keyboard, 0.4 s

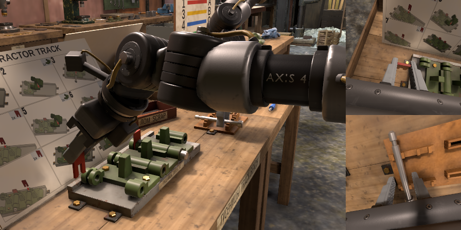R 143 350 965, -4 100 -8, 44 9 89, 36. L -153 245 534, -60 74 30, 45 0 89, 25. Base. Camera 380, 0 33 95, 100 0 0

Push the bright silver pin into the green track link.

R> d1 w1 x34 L> x15
